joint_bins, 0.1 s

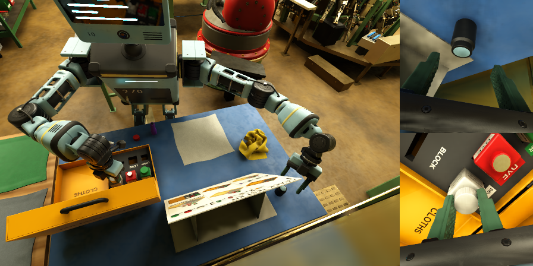R joints 116 21 -81 87 -93 98 -91, 543 -75 83, 1 0 -100, 39 92 0, 29. L joints 115 62 -80 37 113 -80 -70, 595 618 84, 39 -35 -85, 67 74 0, 69. Torso joints 380. Base. Camera 880 196 812, -60 8 -80, 6 100 6

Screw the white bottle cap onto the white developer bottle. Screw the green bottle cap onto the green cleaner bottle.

128 128 128 128 128 129 159 0 128 128 128 128 128 128 128 160 128 128 128 128
